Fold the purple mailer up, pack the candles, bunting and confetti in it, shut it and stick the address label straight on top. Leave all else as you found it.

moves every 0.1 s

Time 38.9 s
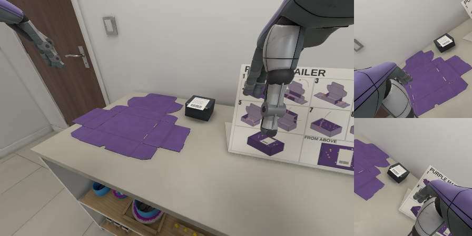C532 R529521293500600500529500596096t515488623i521606624m504606625r487607622e593495252 L429513313500600500471500404096t515512623i521394624m504394625r487393622e378516258 E517533

hold
E500492
E500473
E500445
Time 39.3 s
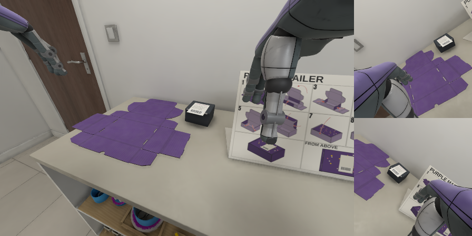C529 R529523293500600500529500596096t515488623i521606624m504606625r487607622e593497252 L429514313500600500471500404096t515512623i521394624m504394625r487393622e378518258 E517529

E484430
E437447
E390471
E358490
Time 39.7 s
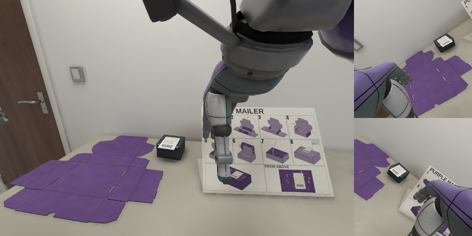C516 R509528298500600500500500600096t515488623i521606624m504606625r487607622e581502277 L407519288500600500500500400096t515512623i521394624m504394625r487393622e375523221 E500517

E345497
E346499
E357500
E375500
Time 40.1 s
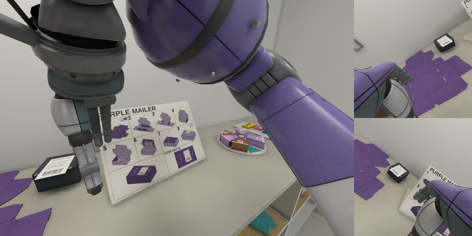C516 R463528289500600500439500579096t515488623i521606624m504606625r487607622e533502317 L389519219500600500561500421096t515512623i521394624m504394625r487393622e405523145 E462517

E401500
E434500
hold
hold
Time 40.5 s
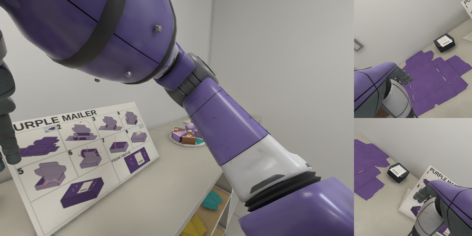C516 R447528277500600500419500558096t515488623i521606624m504606625r487607622e506502323 L396519188500600500581500442096t515512623i521394624m504394625r487393622e432523122 E445517

hold
hold
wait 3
R500499500 L500499500
R500495500e496500500 L500495500e502494499
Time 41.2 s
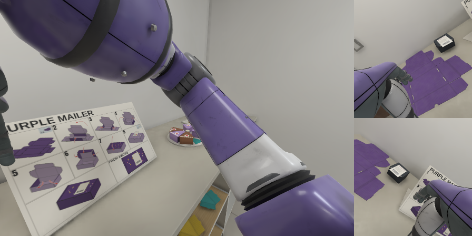C516 R447527276500600500418500558096t515488623i521606624m504606625r487607622e505502323 L396519187500600500582500442096t515512623i521394624m504394625r487393622e433523121 E445517

R501489499e494498500 L501489499e504487498
R501484499e495493499 L501484499e505482497
R501480500e496489498 L501480500e506477497
R500475500e496486497 L500475500e507471498
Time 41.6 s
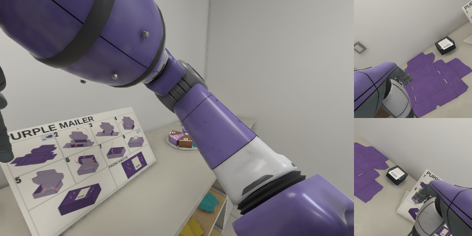C516 R446526277500600500418500558096t515488623i521606624m504606625r487607622e501506324 L395518187500600500582500442096t515512623i521394624m504394625r487393622e434522122 E445517

R500476500e497485497 L500476500e507473498
R500480500e498486498 L500480500e506477498
R500483500e499487499 L500482500501500501500e504480498
R500481500501500501500e499485498 L500481500e504479498
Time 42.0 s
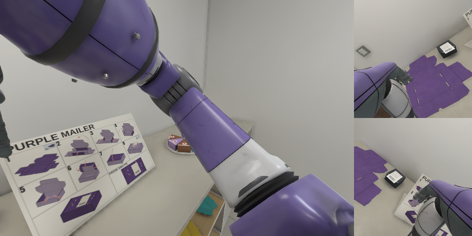C516 R444525278500600500418500558096t515488623i521606624m504606625r487607622e499508324 L393517189500600501582501442096t515512623i521394624m504394625r487393622e435519122 E445517

R500480500e499484498 L500480500e505477498
R500479500500500500500e499483498 L500479500e505475499
R500480500e499484498 L500479500e504475499
R500479500e500483498 L500479500e504475499
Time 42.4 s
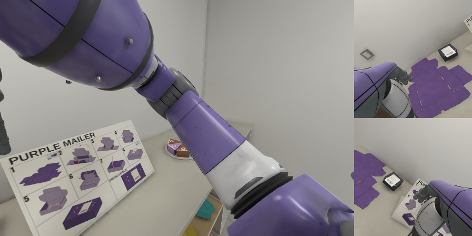C516 R442525279500600500418499558096t515488623i521606624m504606625r487607622e497510324 L391517190499600501582501442096t515512623i521394624m504394625r487393622e435517122 E445517

R500479500e500483498 L500480500e504476499
R499478500e501482498 L500479500e505475499
R499481500e501483498 L500481500e505477499
R500482500e501483498 L500481500e504478499
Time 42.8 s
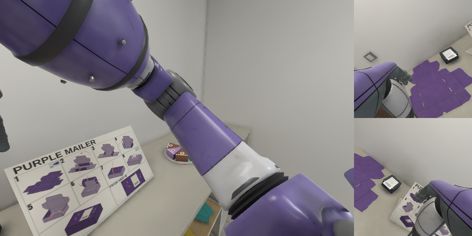C516 R440525280500600500418499558096t515488623i521606624m504606625r487607622e495511324 L390516191499600501582501442096t515512623i521394624m504394625r487393622e436515123 E445517

R501480500e502483498 L500481500e504476499
R500481500e502483498 L500481500e504476499
R500481500e502483498 L500480500e505476499
R500482500e501484498 L500482500e505477499
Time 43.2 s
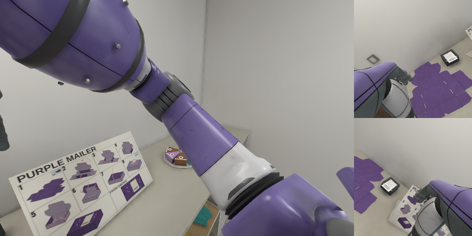C516 R439525282500600500418499558096t515488623i521606624m504606625r487607622e494512325 L388516192500600501582501442096t515512623i521394624m504394625r487393622e436513124 E445517

R499484500e502485499 L499485500e504478498
R499491501e503488500 L499491501499500500500e502482497
L499496501499500499500e502488498
R499501501 L499500501
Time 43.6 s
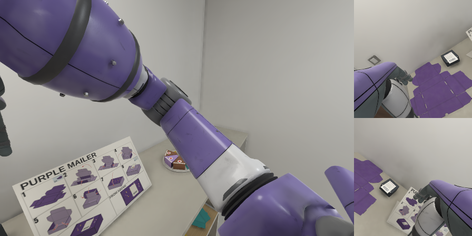C516 R436529283500600500418500558096t515488623i521606624m504606625r487607622e493514326 L386520194501600500582499442096t515512623i521394624m504394625r487393622e435512124 E445517

hold
R500498499500500500500
hold
L500500500
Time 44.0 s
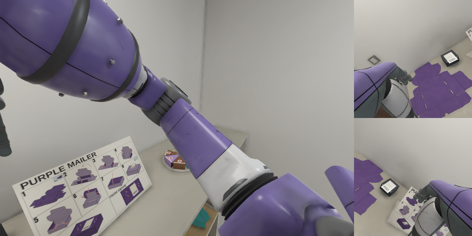C516 R436528283500600500418500558096t515488623i521606624m504606625r487607622e493514326 L386520194500600500582500442096t515512623i521394624m504394625r487393622e435512124 E445517

R503511507498497500500e514506511 L502513504502502500500
R507528518495493501500e535511522 L504532509504505498500
R510538525494491501500e544523528 L504544513504506497500
R512542528493490501500e545534527 L504549515504506497500
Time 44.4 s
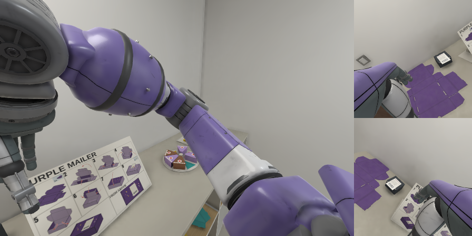C516 R440541291499600493412503548096t515488623i521606624m504606625r487607622e505519334 L387535198503600505577501437096t515512623i521394624m504394625r487393622e430525123 E445517

R511542528493491501500 L501547515505506498500
R510541527493491502500 L498547515505506498500
R510540528494491502500 L497548516504506498500
R510540529495492501500 L496547517503506498500
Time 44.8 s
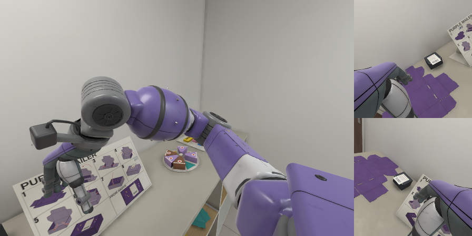C516 R444560303499599483406505535096t515488623i521606624m504606625r487607622e525537341 L387557206507599512571503430096t515512623i521394624m504394625r487393622e422555129 E445517

R511540530495492501500 L495547518502506499500
R511540530496492502500 L494547520501506501500
R512540530498493502500 L496546522499506502500
R513539528501494501500 L499544523498506503500
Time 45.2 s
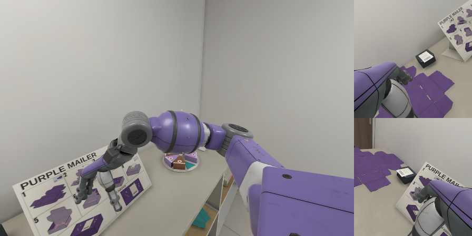C516 R449578316499598478403504524096t515488623i521606624m504606625r487607622e543546341 L385578215507599511564504424096t515512623i521394624m504394625r487393622e424569133 E445517

R515539525505497501500 L503543524497505503500
R517540522508499500500 L508543525495504504500
R520542518512501499500 L515543526494504505500
R522541513514503499500 L519540525494504505500
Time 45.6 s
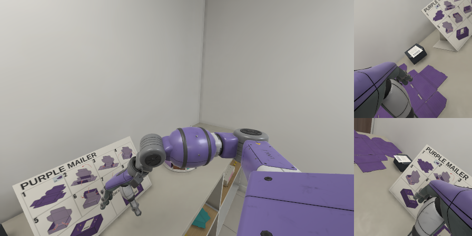C516 R457596325499600493403501523096t515488623i521606624m504606625r487607622e554549338 L389597226502600503559501419096t515512623i521394624m504394625r487393622e423576137 E445517

R517529507511503499500 L515528517496503503500
R508513502 L507512507
L501502501
hold
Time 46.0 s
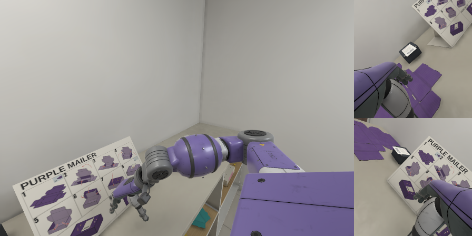C516 R461602327500600500403500525096t515488623i521606624m504606625r487607622e558549336 L392602229500600501557500418096t515512623i521394624m504394625r487393622e424580141 E445517

hold
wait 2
Re501504500
Re500509499
Re500513498
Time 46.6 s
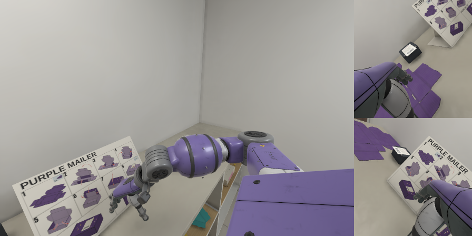C516 R461602327500600499403500526096t515488623i521606624m504606625r487607622e558551336 L392602229500600501557500418096t515512623i521394624m504394625r487393622e424580141 E445517

Re500513498
Re500513498
Re499515497
Re499517496
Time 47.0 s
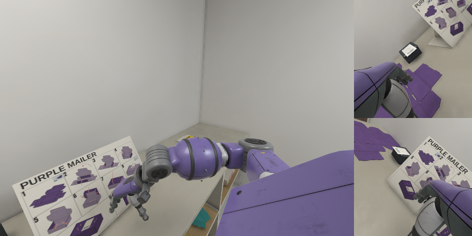C516 R461601327500600499403500525096t515488623i521606624m504606625r487607622e558557335 L392601228500600501557501418096t515512623i521394624m504394625r487393622e424580141 E445517

Re498521495
Re497524494
Re496527493
Re494530491
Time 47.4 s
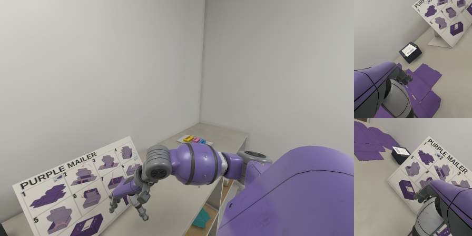C516 R461602327500600499403500526096t515488623i521606624m504606625r487607622e557567333 L392602229500600501557500418096t515512623i521394624m504394625r487393622e424580141 E445517

Re491534488
Re489536485
Re486537483
Re483537482
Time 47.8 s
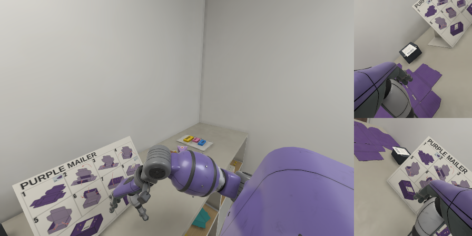C516 R461602327500600499403500526096t515488623i521606624m504606625r487607622e553583326 L392602229500600501557501418096t515512623i521394624m504394625r487393622e424580141 E445517

Re487523488
hold
hold
hold
hold
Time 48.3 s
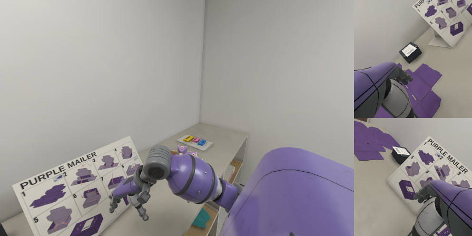C516 R461601327500600500403500526096t515488623i521606624m504606625r487607622e550589323 L392601228500600501557501418096t515512623i521394624m504394625r487393622e424580141 E445517

B500502500
B500505500
B501508499
B501511499
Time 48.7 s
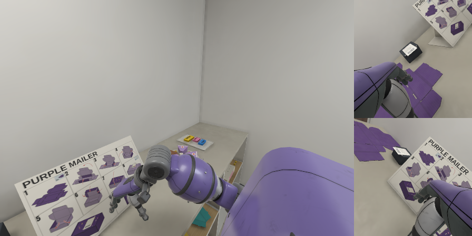C516 R461601327500600500403500526096t515488623i521606624m504606625r487607622e550589323 L392601228500600501557500418096t515512623i521394624m504394625r487393622e423580141 E445517

B502515499
B502518499
B502520498
B502523498
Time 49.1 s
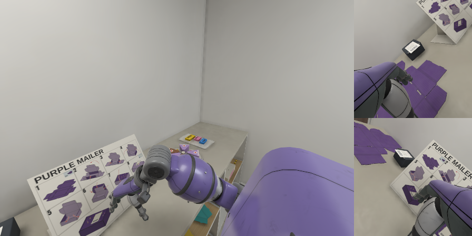C516 R461601327500600499403500526096t515488623i521606624m504606625r487607622e549588322 L392601228500600501557500418096t515512623i521394624m504394625r487393622e423580140 E445517

B503525498
B503527498
B503530497
B503532497
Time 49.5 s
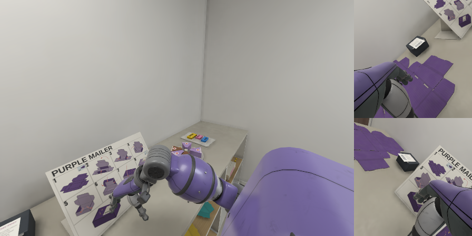C516 R461601327500600499403500526096t515488623i521606624m504606625r487607622e550588323 L392601228500600501557500418096t515512623i521394624m504394625r487393622e424580140 E445517

B503533497
B503535497
B504536497
B504537497
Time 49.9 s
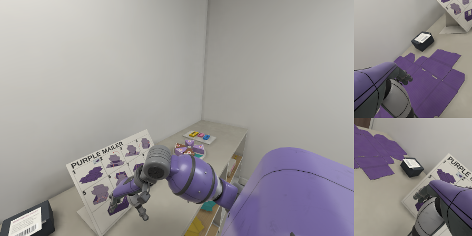C516 R461601327500600500403500526096t515488623i521606624m504606625r487607622e550589323 L392601228500600501557501418096t515512623i521394624m504394625r487393622e423580141 E445517

B504538497
B504539497
B504538497
B504538496
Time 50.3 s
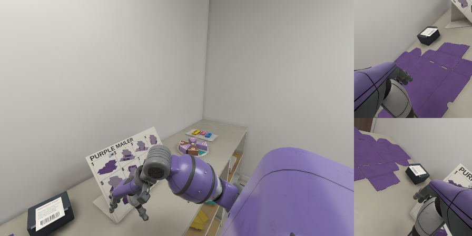C516 R461601327500600500403500526096t515488623i521606624m504606625r487607622e550589323 L392602229500600501557501418096t515512623i521394624m504394625r487393622e424580141 E445517

B504538496
B503538497
B503536497
B504535497
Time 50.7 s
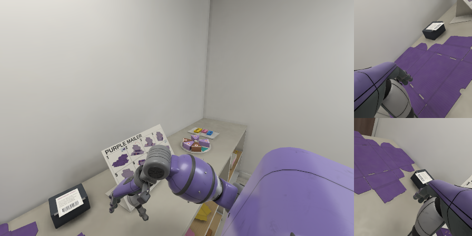C516 R461601327500600500403500526096t515488623i521606624m504606625r487607622e550589323 L392602229500600501557501418096t515512623i521394624m504394625r487393622e424580141 E445517

B504533497
B503532498
B503531498
B503529497
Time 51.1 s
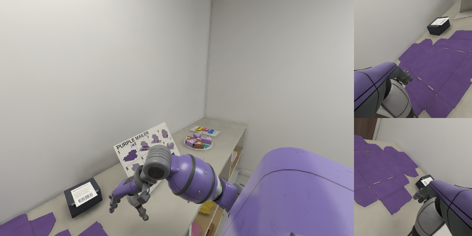C516 R461601327500600500403500526096t515488623i521606624m504606625r487607622e549588322 L392601228500600501557500418096t515512623i521394624m504394625r487393622e422580139 E445517

B502526497
B502524498
B502521499
B502518499
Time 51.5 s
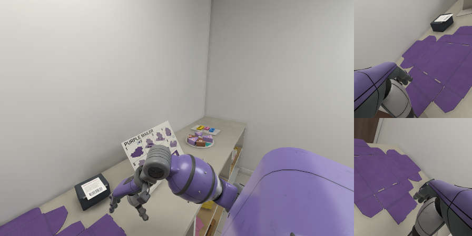C516 R461601327500600500403500526096t515488623i521606624m504606625r487607622e550589323 L392601229500600501557501418096t515512623i521394624m504394625r487393622e424580141 E445517

B502516499
B501513499
B501509499
B501506499
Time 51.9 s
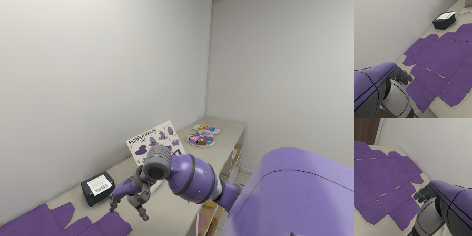C516 R461601327500600500403500526096t515488623i521606624m504606625r487607622e550589323 L392602229500600501557501418096t515512623i521394624m504394625r487393622e424580141 E445517

hold
hold
hold
E503501
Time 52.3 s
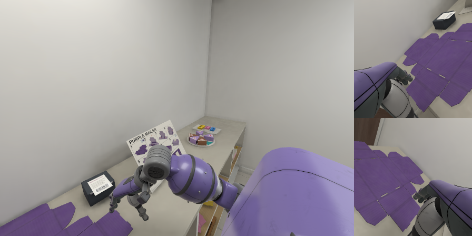C516 R461601327500600500403500526096t515488623i521606624m504606625r487607622e550588323 L392601228500600501557500418096t515512623i521394624m504394625r487393622e424580141 E445517

E519510
E548525
E582544
E611559
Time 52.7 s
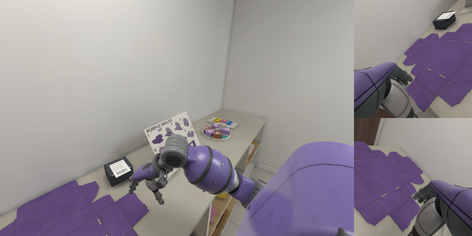C521 R478599332500600500409500541096t515488623i521606624m504606625r487607622e565586313 L394599247500600501543500410096t515512623i521394624m504394625r487393622e410578155 E455522

E630569
E634571
E624566
E599552
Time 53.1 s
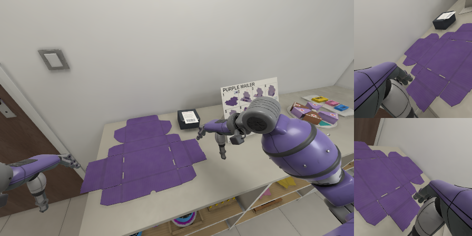C538 R537593329500600500445500584096t515488623i521606624m504606625r487607622e601580267 L421593302501600500488500401096t515512623i521394624m504394625r487393622e385571215 E487539

E565534
hold
hold
hold
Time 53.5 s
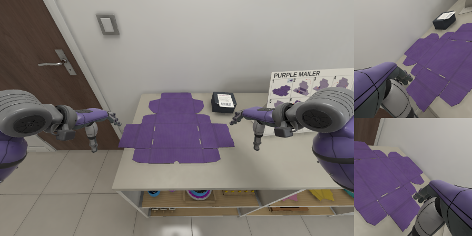C545 R558590319500600500465500594096t515488623i521606624m504606625r487607622e607577244 L438590318501600500467500406096t515512623i521394624m504394625r487393622e385569242 E500546

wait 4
Lm500503500
Li498500500m500520498r500513502
Li496500500m500547483r500540494
Li495500500m502556459r502562468
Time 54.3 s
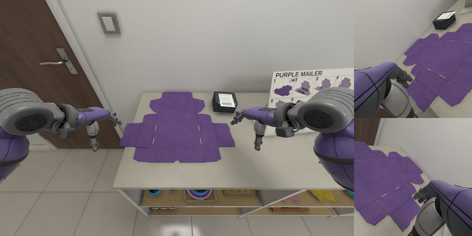C545 R559590319500600500465500594096t515488623i521606624m504606625r487607622e607577244 L439590319501600500466500406092t515512623i519394624m504416622r487409623e385569242 E500546

Li496500500m502541454r503553450
Lm502517466r503526453
Lr501505473
Lm500501495
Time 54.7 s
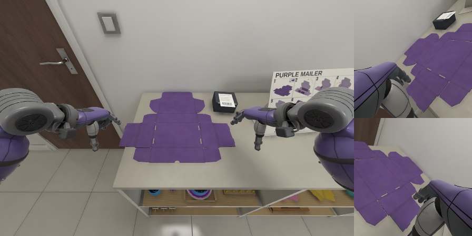C545 R559590319500600500465500594096t515488623i521606624m504606625r487607622e607577244 L439590319501600500466500406072t515512623i515395624m506456576r490460570e385569242 E500546

Lr500500496
Rm500497500
Ri498500500m500480498r500487501
Ri496500500m500453483r500460494
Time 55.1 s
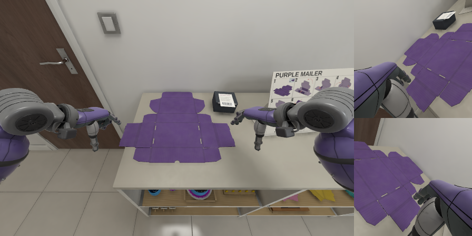C545 R559590319500600500465500594096t515488623i520606624m504594625r488600622e607577244 L439590319501600500466500406071t515512623i515395624m506457574r490460566e385569242 E500546

Ri495500500m502443459r502439468
Ri496500500m502459454r503448451
Rm502483466r503474452
hold
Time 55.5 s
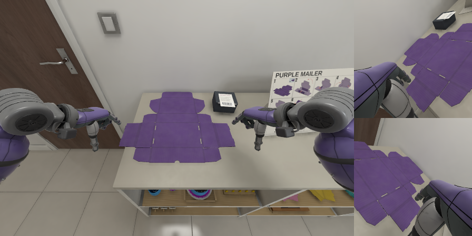C545 R559590319500600500465500594072t515488623i516605624m506544577r490540572e607577244 L439590319501600500466500406071t515512623i515395624m506457574r490460566e385569242 E500546

Rm500500495r500500490
Rt500501500i500495501r500500497 Lt500499500i500505501
R497507501502496501500t500506501i500489501m500500499 L503507501502505499500t500494502i500512502
R493517503504489503500t500512502i500484499 L508517503504511497500t500489501i500516498
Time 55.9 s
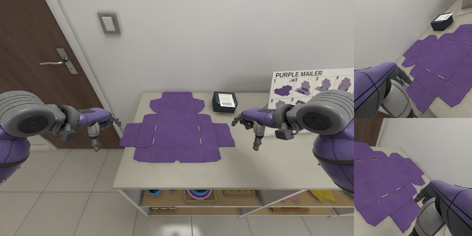C545 R558592319499600502461498592064t515491624i515597625m506544574r490540566e607578243 L440593319502600502461503408064t515509624i515403625m506457574r490460566e385569241 E500546

R490524504505485504500t500514500i500486494 L511524504504514496500t500486500i500514494
R490524504505485504500t500513495i500487486 L512524505505515497500t500488498i500512488
R490525504505485504500t500511491i501488484 L511524505505516497500t500491494i501511485
R490525504505485504500t500512484i501490489 L511524505505516496500t500490488i501510489
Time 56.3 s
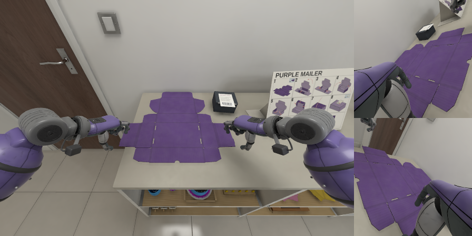C545 R553603322491599508441489580038t516508618i516578610m506544574r490540566e605581238 L445603321508599508441511420039t516494621i516421611m506457574r490460566e387573238 E500546

R490524504505485504500t501510486i501491495 L511524505505515496500t500489485i501510494
R490524504505485504500t501512490i500497499 L511524504505515496500t501490487i500502498
R491527504505486503500t500505498 L510526504505515496500t501489493i500504499
R490532504505486503500t500507498i501492498m500500499r500500498 L510532505505515497500t500498500i501504499
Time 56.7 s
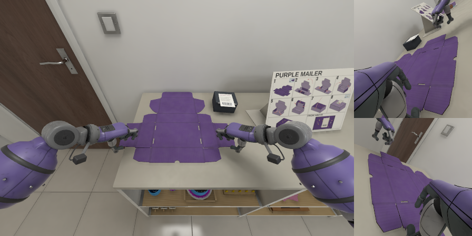C545 R548615323484598512426480564024t516520607i516573607m506544574r490540566e603584237 L450615324517598512425521437023t517480607i517427607m506457574r490460566e390577238 E500546

R492535503504489503500t500501500i500497500m500500501r500500499 L508535504504511498500t500501500i500501500
R496536502503493502500t500503499m500500501r500500501 L505536502502507498500t500498499i500501500
R499530500i500498500m501500500r500500501 L502531501501503499500t501496498
R500522500t500499500i500502500m501500500 L501523500t500493498i501507498m500500498r500500499
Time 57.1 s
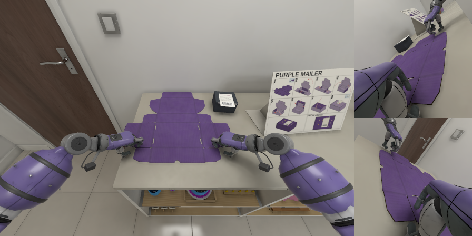C545 R547629324480597514421476556018t516523606i517568607m506544574r490540566e598589236 L452629324520597514420524445020t517478606i517429607m506457574r490460566e395583239 E500546

R500514500t501500500i500501500m500500499 L500514499t500501500i500500501m500500499
Rm499500500 Lt500500501m500500501r500500501
Rt501501500 Lt500500501i499497501m500500501r500500501
Li500499500
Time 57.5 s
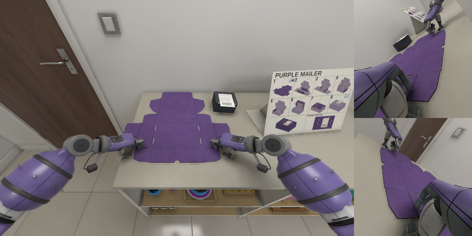C545 R547630325481597514421476556019t517523606i517570607m506544574r490540566e598589237 L452631325520597514420524444018t517477606i517430608m506457574r490460566e396584239 E500546

hold
R496503500 L504502501
R491502500 L509501501
R488501500 L511501500t501500500
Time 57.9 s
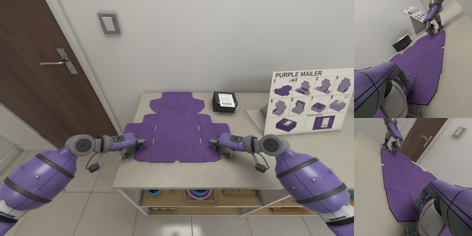C545 R545630324481597514421477556019t516523606i517570607m506544574r490540566e597590237 L454630325519597513420524444018t516477607i517430608m506457574r490460566e396585239 E500546

R489501500 L510500500
R493501500 L507500500
R495500499t502501500 L506500500
R495500493t503502500 L505500493t504498499
